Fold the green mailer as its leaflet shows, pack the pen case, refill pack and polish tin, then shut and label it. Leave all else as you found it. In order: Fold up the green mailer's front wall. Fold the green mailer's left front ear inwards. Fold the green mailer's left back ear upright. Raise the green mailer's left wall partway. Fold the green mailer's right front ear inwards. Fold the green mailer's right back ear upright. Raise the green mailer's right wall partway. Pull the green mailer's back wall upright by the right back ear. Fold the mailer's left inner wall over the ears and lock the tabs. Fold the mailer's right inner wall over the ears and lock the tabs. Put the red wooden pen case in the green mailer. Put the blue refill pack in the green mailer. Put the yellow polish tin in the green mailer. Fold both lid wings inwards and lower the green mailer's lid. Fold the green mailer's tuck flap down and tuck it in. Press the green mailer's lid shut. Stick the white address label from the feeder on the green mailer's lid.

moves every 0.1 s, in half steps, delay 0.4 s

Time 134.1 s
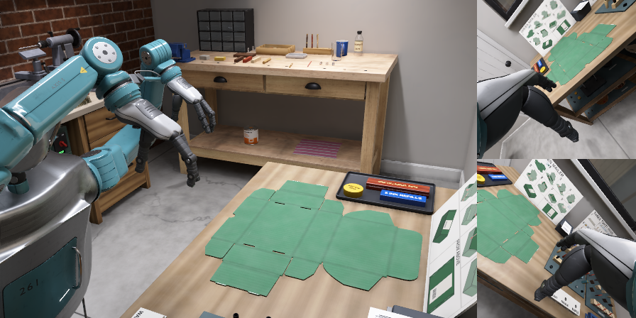C524 R461578426500600500591500458096t515488623i521606624m504606625e402556378 L459594535500600500409500542096t515512623i521394624m504394625e415608573

hold
R497494501 L498496499
R497482501e510502502 L497484501e497484503
R495468502e515496506 L497468503e492470505
R495456502499500497500e509486510 L495456502499500497500e498458506
R497446501e504480517 L497448501e507454503
R500450500e502476518 L500450500e506450502
R500458500e499474514 L500456500e501454503
R500460500e498474512 L500460500e499458504
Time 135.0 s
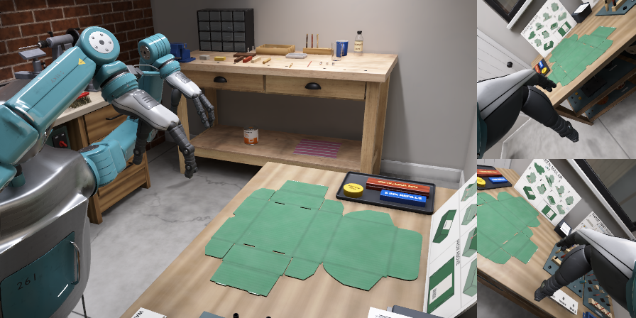C524 R460573426500600500591500458096t515488623i521606624m504606625e404556379 L458589536500600500409500542096t515512623i521394624m504394625e415604573

R502458501e497472514 L500458500e499456504
R502456501e495470513 L500456500e499454504
R501458498e495470513 L500458500e499454502
R503462499e497474514 L503460499e501458503
R503464499e499476513 L503462497e502460501
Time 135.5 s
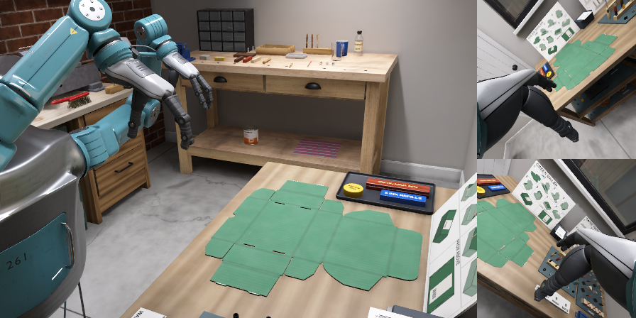C524 R460560427501600499591499458096t515488623i521606624m504606625e404549383 L458577536501600500409501542096t515512623i521394624m504394625e416592574

R503466499e499478513 L503464499500500500500e502460501
R503474497501500503500e499482508 L503472499e497466503
R505488498e500488504 L504486500501500503500e492476503
L503496499
hold
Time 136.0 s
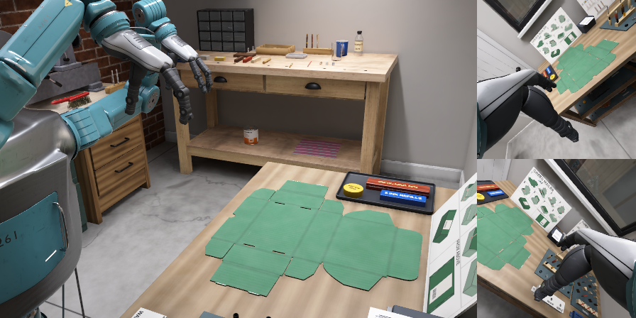C524 R460549426501600499591499458096t515488623i521606624m504606625e403542387 L458565536501600500409501542096t515512623i521394624m504394625e416580575

hold
R500498500 L500498500
hold
B500502500
B502510500
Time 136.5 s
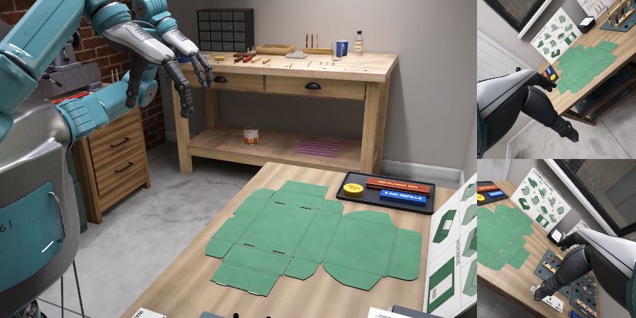C524 R461547426500600500591500458096t515488623i521606624m504606625e403539388 L459563535500600500409499542096t515512623i521394624m504394625e415575575

B504521501
B506531501
B508540501
B510548501
B511555501
B512560501
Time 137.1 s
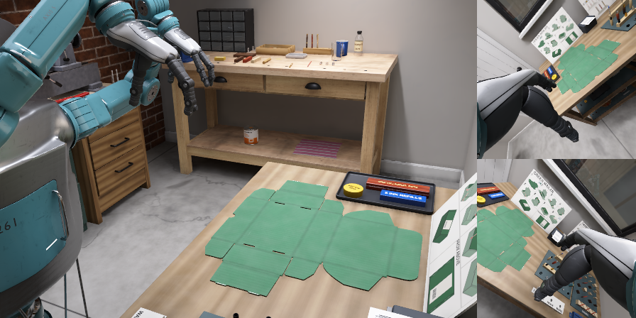C524 R463546429500600500591500458096t515488623i521606624m504606625e405539392 L461562539500600500409500542096t515512623i521394624m504394625e418575579

B512562501
B513563502
B513562502
B512559501
B511555501
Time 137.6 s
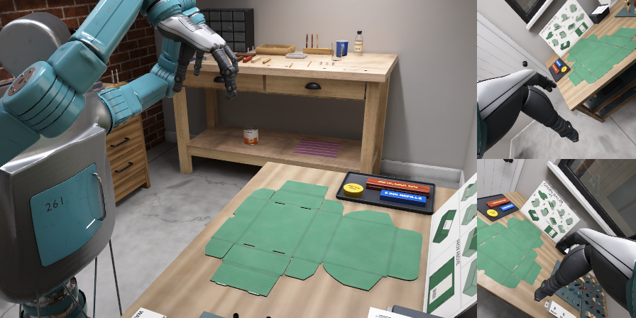C524 R481546453500600500591500458096t515488623i521606624m504606625e422539415 L478563563500600500409500541096t515512623i521394624m504394625e434575602

B509549501
B508541501
B506532501
B505523501
B503512500
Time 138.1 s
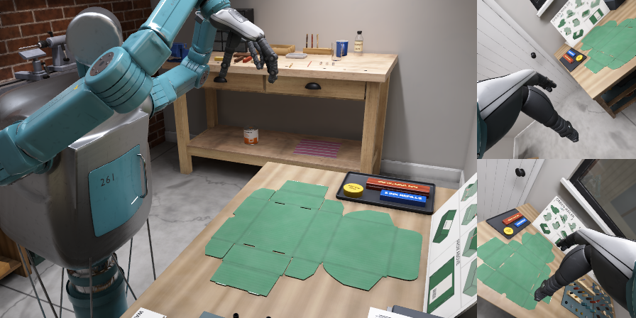C524 R501546482500600500591500459096t515488623i521606624m504606625e443539443 L498563592500600500409500541096t515512623i521394624m504394625e454575631

hold
hold
hold
hold
hold
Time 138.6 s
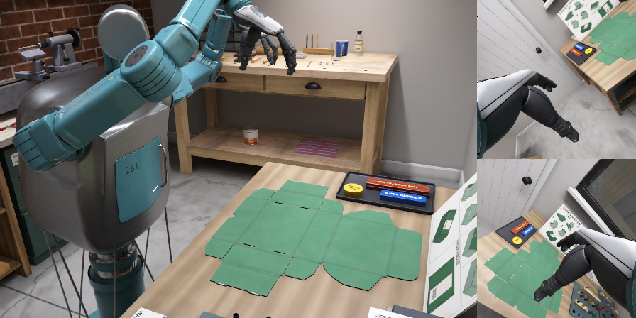C524 R511546496500600500591500459096t515488623i521606624m504606625e453539457 L507563606500600500409500541096t515512623i521394624m504394625e463575644

hold
hold
hold
hold
Ri499500500m500495500
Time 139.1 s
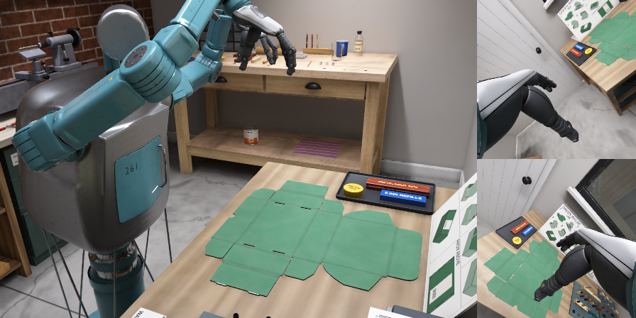C524 R511546496500600500591500459096t515488623i521606624m504606625e453539457 L507563605500600500409500541096t515512623i521394624m504394625e463575644

Ri497500500m500471496
Ri495500500m501447477
Ri495500500m502447460
Rm502468455
Rm501489471
Rm500499489
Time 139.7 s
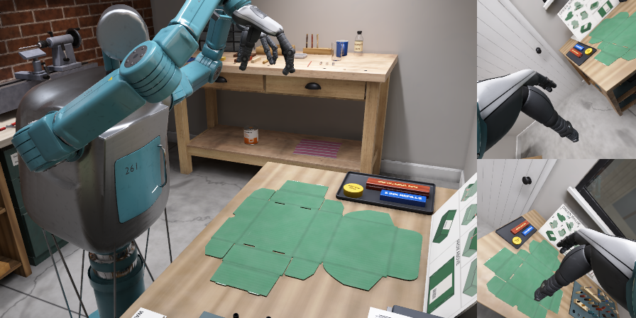C524 R511546496500600500591500459093t515488623i519606624m504587624e453539457 L507563605500600500409500541096t515512623i521394624m504394625e463575644

Rm500500496
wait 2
Li499500500m500508500
Li497500500m500530494
Li495500500m501553474
Li495500500m502551453
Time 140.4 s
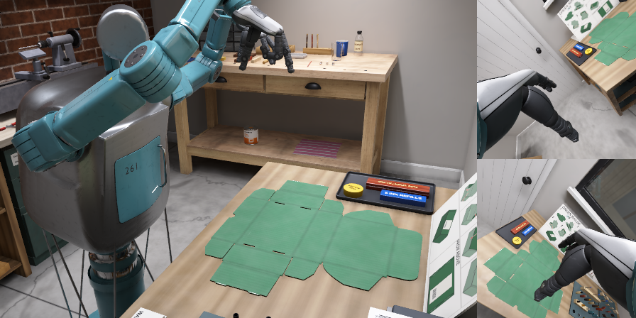C524 R511546496500600500591500459072t515488623i515605624m506544574e453539457 L507563605500600500409500541096t515512623i521394624m504394625e463575644

Lm501530457
Lm501510476
Lm501501492
Lm500501497
hold
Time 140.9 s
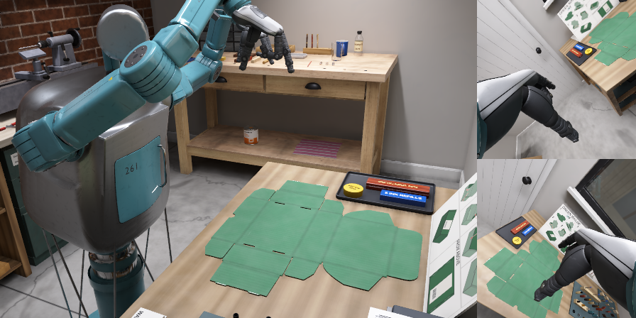C524 R511546496500600500591500459072t515488623i515605624m506544574e453539457 L507563605500600500409500541074t515512623i516395624m505452590e463575644

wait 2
L502502501500498500500
L504506501499496502500
L505510504499496504500
L507512505497496503500
L509514505497494503500e501510503
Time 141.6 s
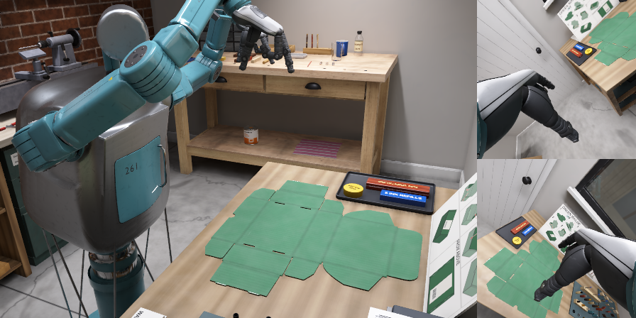C524 R511546496500600500591500459072t515488623i515605624m506544574e453539457 L507563605500600500409500540072t515512623i515395624m506457574e463575644

L509516504496492505500e504512500
L511518504496490505500e499512502
L513522505496490505500e497512503
L515526506495490507500e497514501
Re500502500 L516530504495488507500e500518500
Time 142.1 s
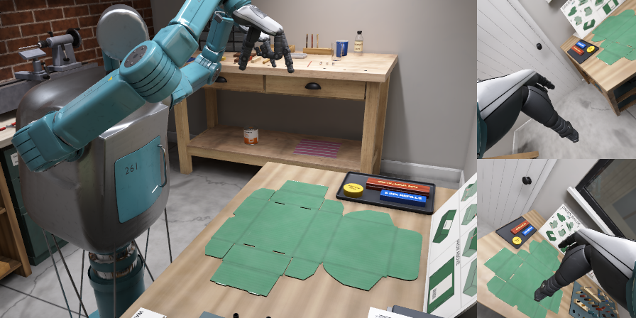C524 R511546496500600500591500459072t515488623i515605624m506544574e453539457 L509566606497600498407498536072t515512623i515395624m506457574e462577645

L518534503495488509500e501522498
Re500502500 L518536503493490508500e501524498
L519540501492488510500e501526496
L521542495492488510500e504526495
L523548492492490510500e507528494
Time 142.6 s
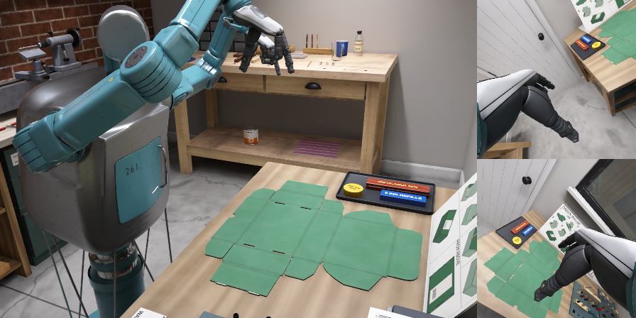C524 R511546496500600500591500459072t515488623i515605624m506544574e453539457 L512573607491599493404493527072t515512623i515395624m506457574e462581645

L522550487492492510500e507532492
L524552483494492510500e513532490
L524550477494492510500e515530489
L524554471492494510500e516532487
L525554464492496510500e519532484
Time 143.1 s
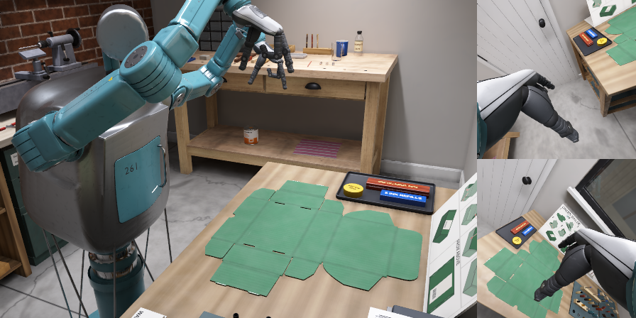C524 R511546496500600500591500459072t515488623i515605624m506544574e453539457 L518584606483597484403486518072t515512623i515395624m506457574e463587644

L523552457494496510500e525532480
L523550451496498509500e528528479
L523548447497500507500e528526477
L521548440495504507500e529526475
L522544431493510506500e534530468
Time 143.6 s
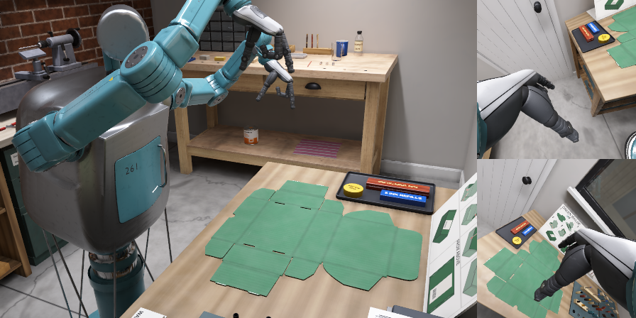C524 R511546496500600500591500459072t515488623i515605624m506544574e453539457 L524598597474594476404477513072t515512623i515395624m506457574e467596640

L523540419489518502500e539538460
L524534404486526497500e543540450
L522526395487532495500e548534443
L519516390488534491500e551524440
L513510385491534490500e552516439
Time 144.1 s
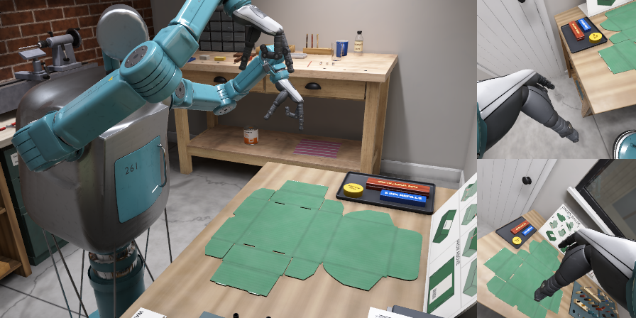C524 R511546496500600500591500459072t515488623i515605624m506544574e453539457 L530611581467591474406471519072t515512623i515395624m506457574e475603633

L507502383494534489500e550508438
L503494383495536485500e549498435
L496488385496538483500e547492435
L492484388496538481500e546484436
L489480391499536480500e542478437
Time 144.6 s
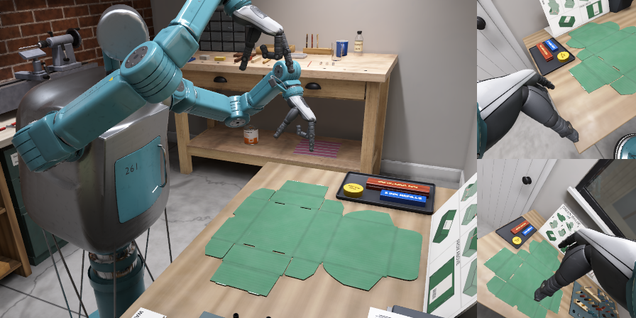C524 R511546496500600500591500459072t515488623i515605624m506544574e453539457 L534616551464590476415480549072t515512623i515395624m506457574e488610618

L484478399502534479500e538474440
L480478408502532477500e533470444
L481480417502530477500e527470448
L481480428504528480500e523468453
L481484439505524483500e520468459
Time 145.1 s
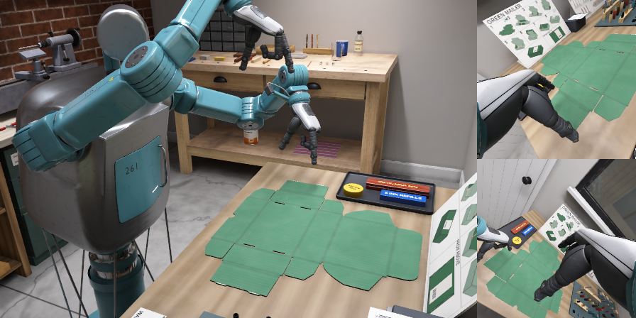C524 R511546496500600500591500459072t515488623i515605624m506544574e453539457 L533612521473595486435492576072t515512623i515395624m506457574e501607600

L482486448505520483500e516470465
L485488456504518484500e512472470
L487490463503516486500e508476473
L489492472504512489500e506480479
L493494480503508493500e506484485
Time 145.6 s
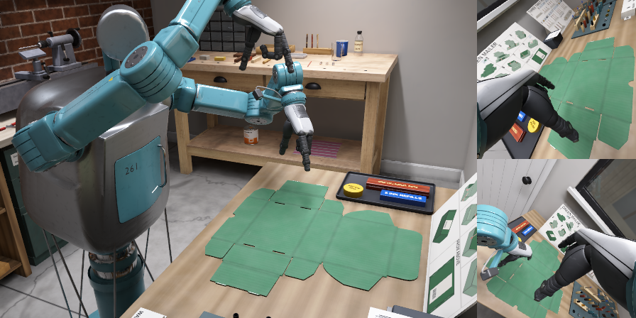C524 R511546496500600500591500459072t515488623i515605624m506544574e453539457 L528607501489599496456499590072t515512623i515395624m506457574e509598586

L496496488501506496500e503490493
L498498495
hold
hold
hold
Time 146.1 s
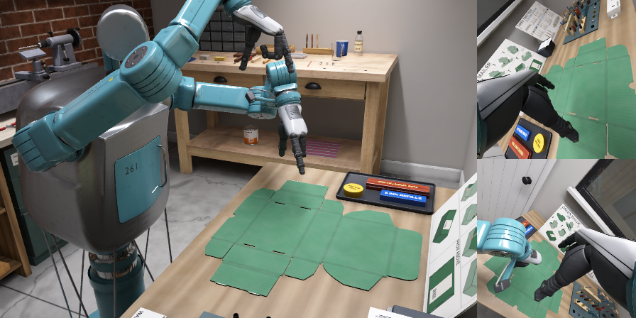C524 R511546496500600500591500459072t515488623i515605624m506544574e453539457 L526605493499600500467500594072t515512623i515395624m506457574e511592579

hold
R501502498 L500500500
R504508495498500499500 L500500500501500498500
R506522490497500497500
R508538484495500496500
R511554478491500495500
R512570475490500494500e510536457
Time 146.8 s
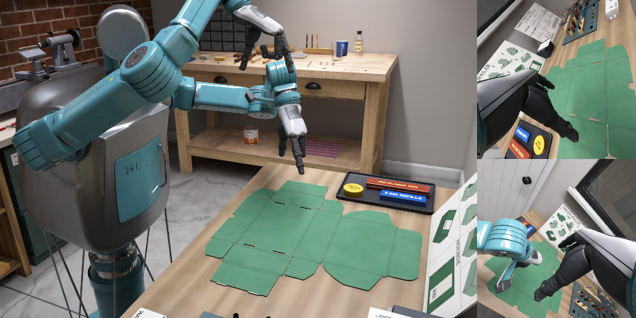C524 R511546496500600500591500459072t515488623i515605624m506544574e453539457 L525605493499600500468500595072t515512623i515395624m506457574e511591579

R506586474490498494500
R499598474491494496500
R490610477492492499500
R478616481492490499500e500566444
R467612491496488500500e494552450
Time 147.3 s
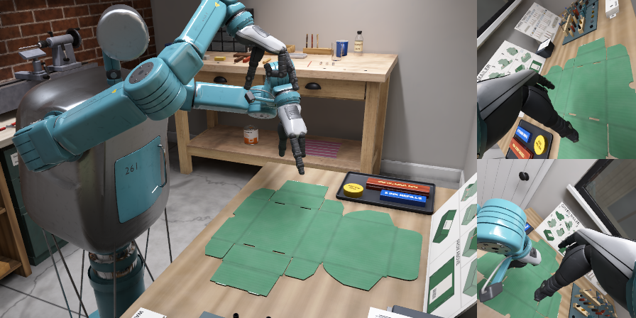C524 R513558491504600494591494459072t515488623i515605624m506544574e456547449 L525605493500600500468500595072t515512623i515395624m506457574e511591578

R455596517503490497500e492534465
R449578538510492495500e495522479
R448562540511494498500e497512486
R455550528511494500500e495504490
R466536517508496501500e495500490
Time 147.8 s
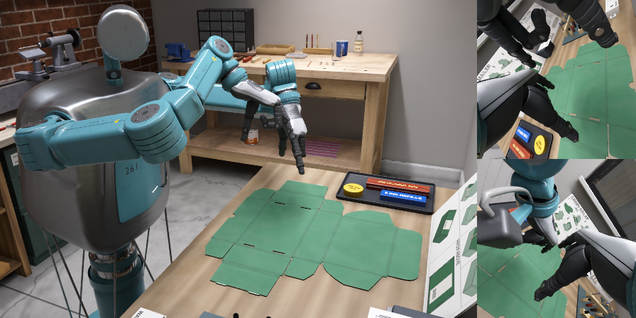C524 R509588485508599487594488467072t515488623i515605624m506544574e456563434 L525604493500600500468500595072t515512623i515395624m506457574e511591579

R479520509506498502500
hold
hold
hold
hold
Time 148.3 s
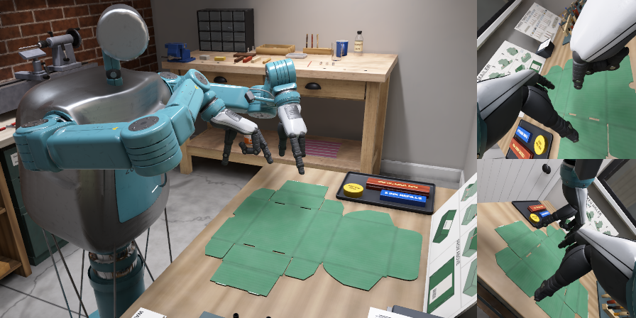C524 R497604493511599496595488472072t515488623i515605624m506544574e455566430 L525604493500600500468500595072t515512623i515395624m506457574e511591579

R500548500t500505502i500489502e498498495 L500540500t500495502i500506502
R500598500t500511501i500484500e501522496 L500580500
R501618498t500511501i500484497e506552500 L500596500t500496501
R500610500t500511500i500488490e506560502 L500586500t500497501i500503501
R499568502t500510495i501489483 L500554500t500493501i500506501m500500499
Rt500511489i501491487 Lt500497500i500501500m500499500
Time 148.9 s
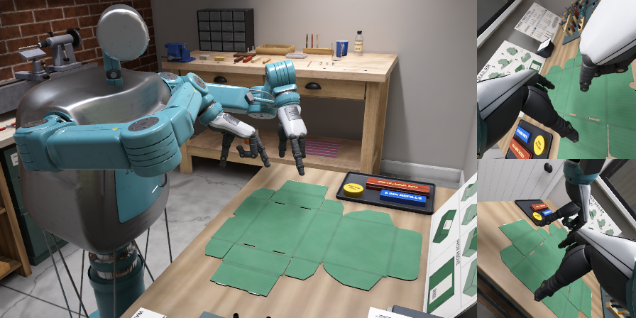C524 R496609494510599497595489472070t515489623i515603624m506544574e455567430 L525607493500600500468500595070t515511623i515396624m506457574e511593579

R500502500t500512483i500497492 Lt500493501i500505501m500500499
Rt501509486i500498498 L500500500t500503499i500496499m500500501
Rt500504499i501495498 Li500497499
Rt499499500i500499500
R498510499t499501499i500499500 L500512500
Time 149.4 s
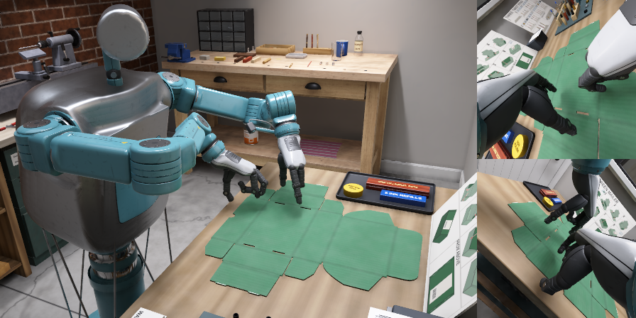C524 R496630494510599497595489472038t516508620i516578609m506544574e456577430 L525625493500600500468500595057t515503625i515404626m506457574e508602583

R497528501t500507496i500496500m500500498 L498532499t500501500
R497532501t501502497i500501501m500499500 L497544501
L497540501
Rt500498499m500500501 L499532502
L500524500
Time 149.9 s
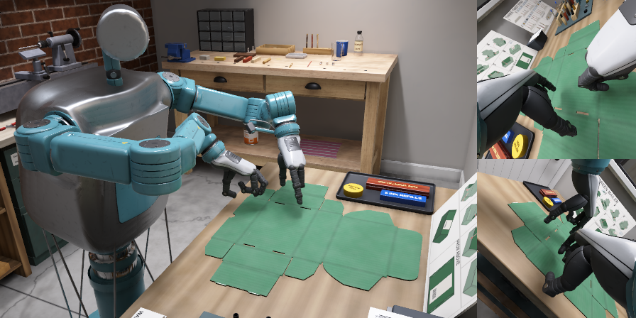C524 R496631494510599497595489472029t516515610i516575607m506544574e456577430 L525626493500600500468500595062t515505624i515401625m506457574e508602583

R500500500 L502524501
L501530503
L500532504t500498501
Lt500497501
L500532504i500498500
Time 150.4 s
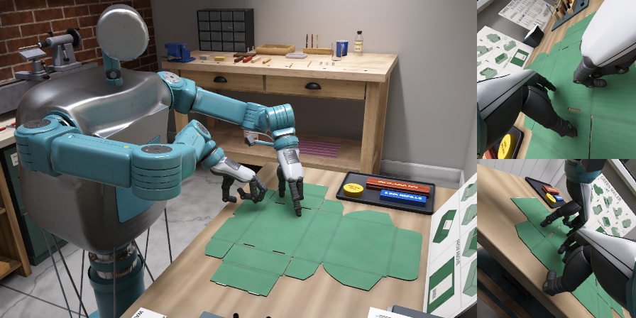C524 R496635494510599497595489472027t516518606i516576608m506544574e456580430 L525634493500600500468500595063t515507624i515401625m506457574e506606584

Lt500497500
Lt500496500
Lt500497501
Lt500494502i500504501m500500499
R505502498 Lt500490502i500508501m501500497
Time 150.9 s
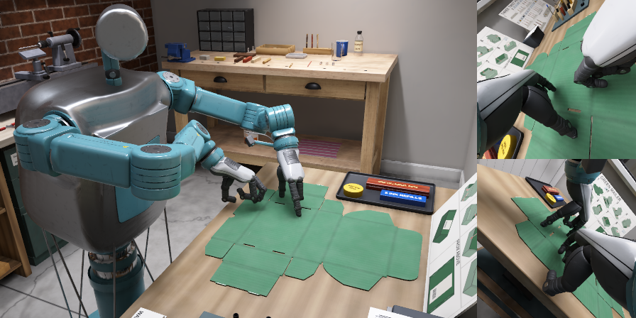C524 R495635494510599497595489472027t516518606i516576608m506544574e456580430 L525634493501600499468501595063t515507624i515402626m506457574e506606584

Lt501486502i501511502
Lt501480502i501517502m500500497
R504500500 Lt501482503i501516502m500500497
Lt501484503i501513502m500500497
R503504499 Lt501488502i501509501m500500497
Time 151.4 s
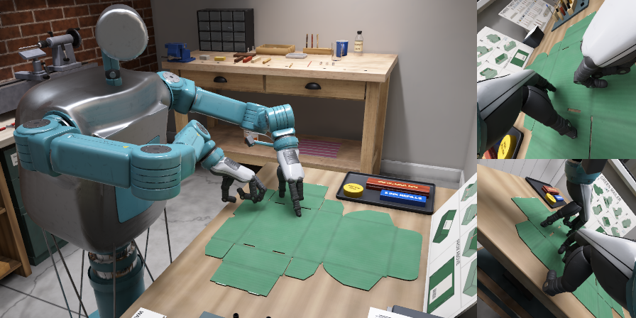C524 R496635494511599497595489472027t516518606i516576608m506544574e456580430 L525634492501600500468501595063t515507624i515402626m506457573e506606584

R502514501 Lt500490502i500507501m500500497
R504524500 Lm500500497
R510520497 Lt500491501i500506501m500500497
R515510495 Lt501493501i501505501
R521508491 Li501504501m500499499
